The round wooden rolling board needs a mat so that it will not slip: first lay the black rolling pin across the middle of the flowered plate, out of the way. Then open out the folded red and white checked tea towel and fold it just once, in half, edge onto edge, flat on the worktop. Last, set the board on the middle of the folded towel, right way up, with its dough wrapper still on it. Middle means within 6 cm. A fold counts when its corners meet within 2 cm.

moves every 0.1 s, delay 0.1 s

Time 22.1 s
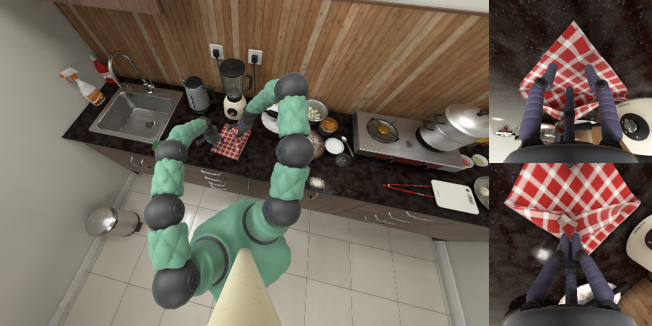C566 R491724397475597505425477562006e535594349 L457736387519598508423510563050e438626310

R500498498
hold
R499498498
R499498498
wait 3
L500508500500500500504
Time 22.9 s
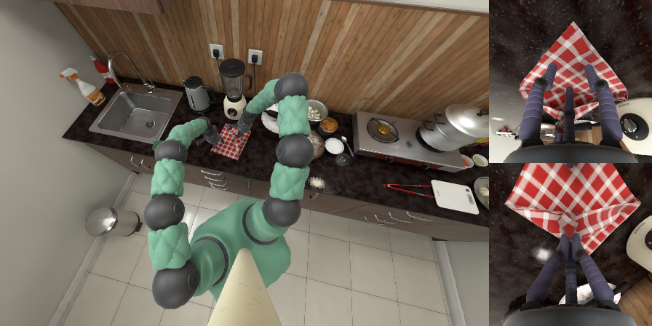C566 R491724397475597505425477562006e535594348 L456736387519598508423510563050e437626310

L500518502
L500522502
L500517501
L500508499
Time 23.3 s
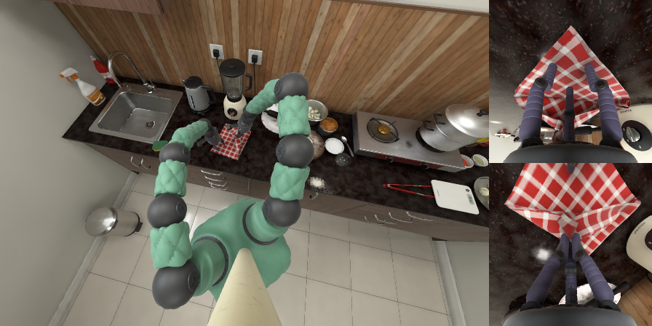C566 R491724397475597505425477562006e535594348 L456743388519598507423511563054e438633311

hold
hold
hold
hold
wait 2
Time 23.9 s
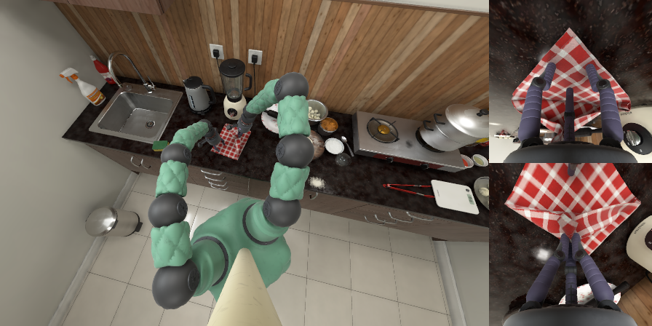C566 R491724397475597505425477562006e535594349 L456743388519598508423510563054e438634311

L499499497500500500491
L498499497500500500490
L498499496500500500490
L497499496
L497499496500500499490
L497499497500500499490
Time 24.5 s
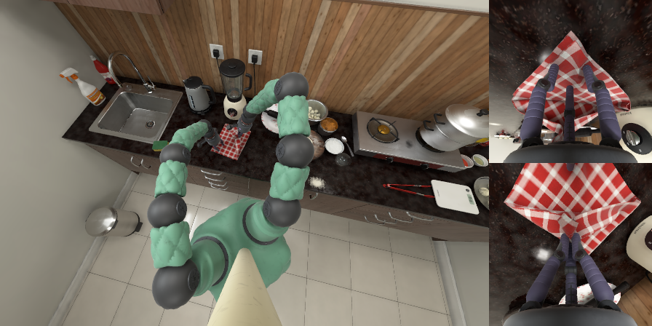C566 R491724397475597505425477562006e535594349 L455743387519598508423510563039e438633311

L498499497500500500490
L498500497500500500490
L498500497500500500490
hold
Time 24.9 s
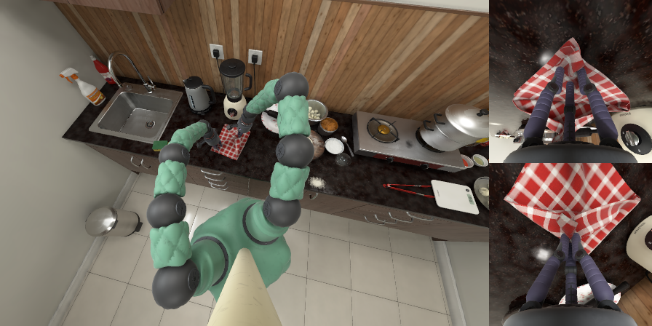C566 R491724397475597505425477562006e535594349 L455744387519598508423510563020e437633310

hold
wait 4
L500495498
L499492498
L496491497
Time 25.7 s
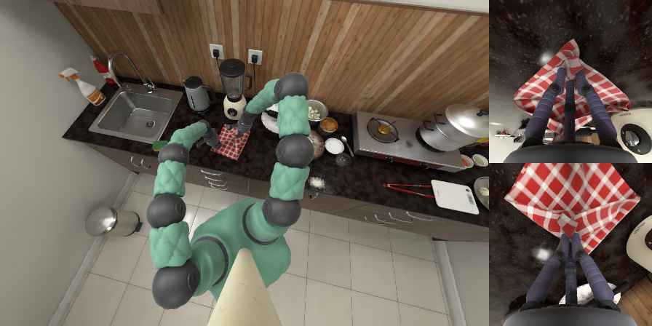C566 R491724397475597505425477562006e535594348 L455743387519598507423511563020e437632310

L493491497
hold
L496497497
hold
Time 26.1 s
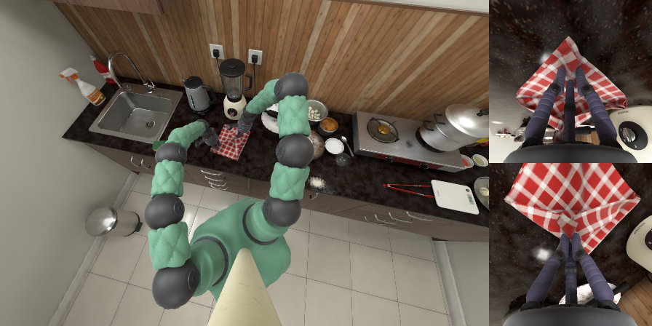C566 R491724397475597505425477562006e535594348 L453741386519598507423511563020e436630310

hold
hold
L500497499500500500490
L499496499500500500490
L499497498500500500490
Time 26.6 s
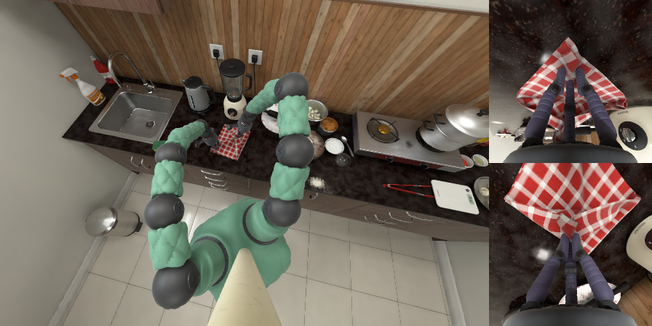C566 R491724397475597505425477562006e535594348 L453741386519598507423511563020e435630310

L498498497
L498499497500500500491
L497499498500500500495
L498499498
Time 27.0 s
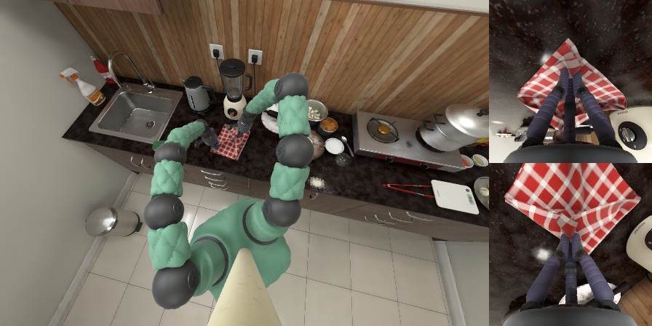C566 R491724397475597505425477562006e535594348 L452741386519598507423511563005e435630310

hold
hold
L500497499
L501490499501500500490
L503482500
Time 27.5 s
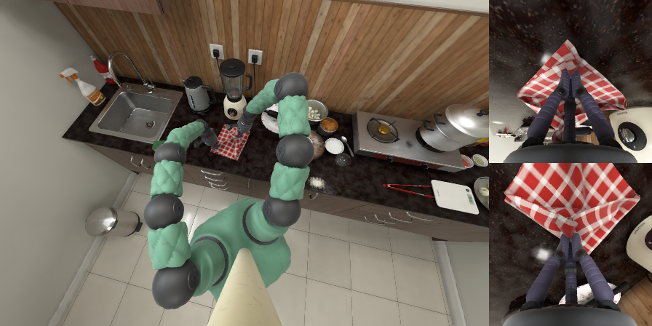C566 R491724397475597505425477562006e535594348 L452741386519598507423511563005e435630310

L508473501
L511470502
L510477502
hold
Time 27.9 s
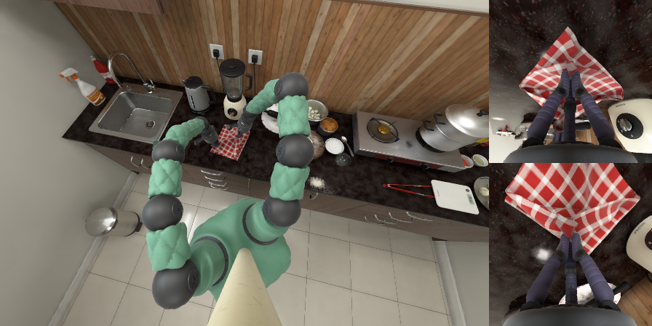C566 R491724397475597505425477562006e535594348 L455733387519598508423510563005e437623309

hold
hold
hold
hold
